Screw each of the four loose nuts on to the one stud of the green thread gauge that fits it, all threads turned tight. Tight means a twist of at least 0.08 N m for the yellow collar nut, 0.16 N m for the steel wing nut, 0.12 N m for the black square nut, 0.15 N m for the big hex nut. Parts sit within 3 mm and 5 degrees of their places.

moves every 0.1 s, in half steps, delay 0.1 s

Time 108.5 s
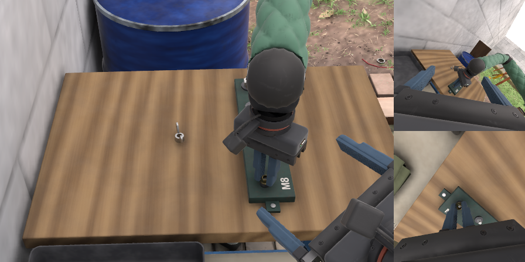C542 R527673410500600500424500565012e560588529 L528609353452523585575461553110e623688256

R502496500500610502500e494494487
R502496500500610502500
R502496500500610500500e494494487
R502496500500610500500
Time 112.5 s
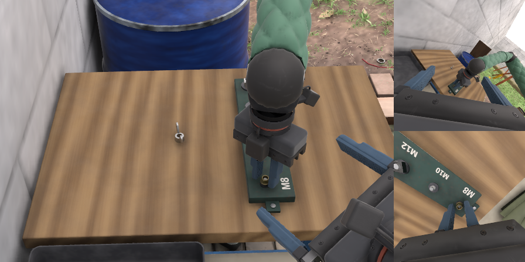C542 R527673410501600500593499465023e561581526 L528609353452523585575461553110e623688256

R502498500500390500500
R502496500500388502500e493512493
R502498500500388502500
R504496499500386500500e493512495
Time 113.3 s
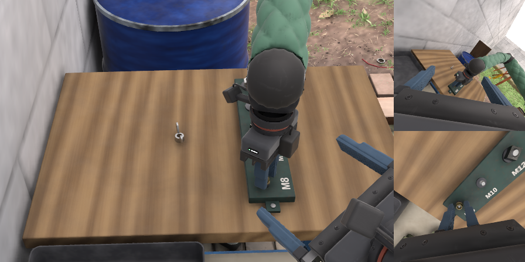C542 R527673410500600500537500593023e560585528 L528609353452523585575461553110e623688256

R502498500500388500500e493514495
R502498500500388500500
R502496498500388500500e493512495
R502496498500392500500
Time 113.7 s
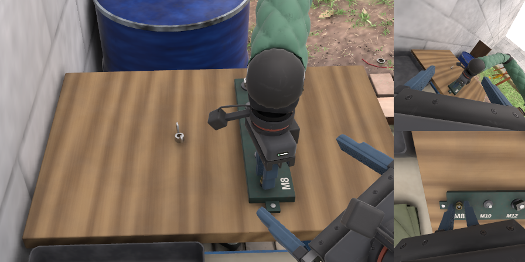C542 R527673410500600500455500590023e560587528 L528609353452523585575461553110e623688256

R502496500500408502500e493512493
R502498500500430500500
R504498499500458500500
R504498499
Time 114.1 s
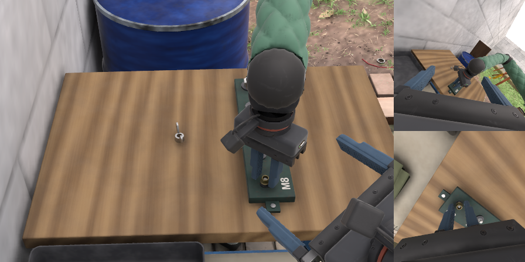C542 R527673410500600500416500555023e560589529 L528609353452523585575461553110e624688256

R502496500
R502496500500502500477
hold
R502498500500500500500
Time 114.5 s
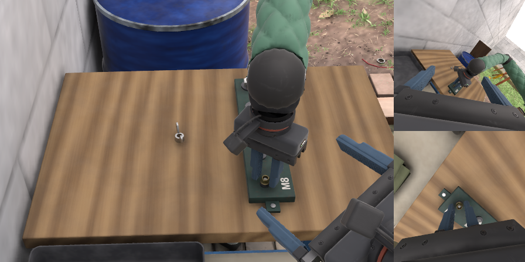C542 R527673410500600500416500554012e560589529 L528609353452523585575461553110e623688256

hold
hold
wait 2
R502498500500546500500e494498489
R502498500500592500500
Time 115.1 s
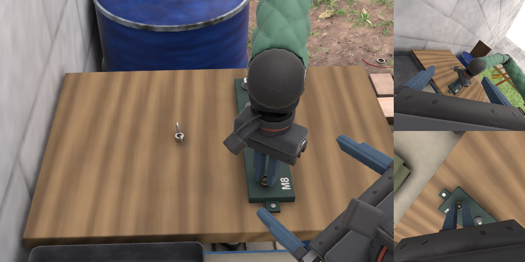C542 R527673410500600500424500565012e560589529 L528609353452523585575461553110e623688256

R502498500500610502500e494494489
R502498500500612502500
R502498500500610500500e494494487
R502498500500612500500
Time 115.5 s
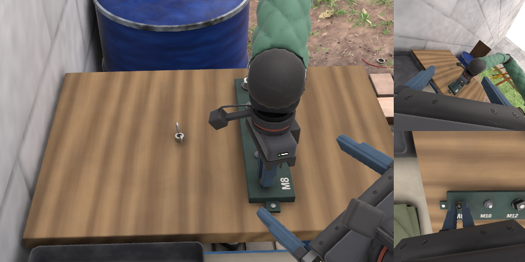C542 R527673410500600500495500600012e560587528 L528609353452523585575461553110e623688256

R502498500500612500500e493494485
R502498500500612500500
R502498500500614500500e493492485
R502498500500612500500
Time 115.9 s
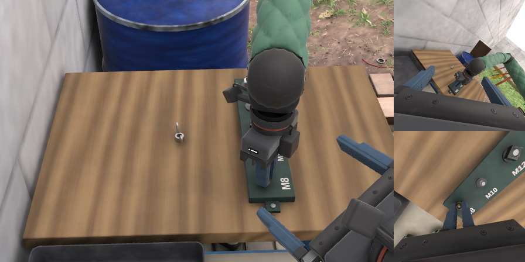C542 R527673410500600500571500570012e560584528 L528609353452523585575461553110e623688256

R502498500502610500500e494490487
R502498500502612500500
R502498500500614500500e493494485
R502498500500612500500
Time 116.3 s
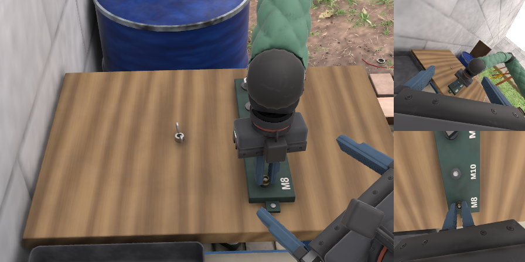C542 R527673410500600500599500484012e561582527 L528609353452523585575461553110e623688256

R502498500500610500500e496488487
R502498500500610500500
R502498500500614500500e493492483
R502498500500614500500
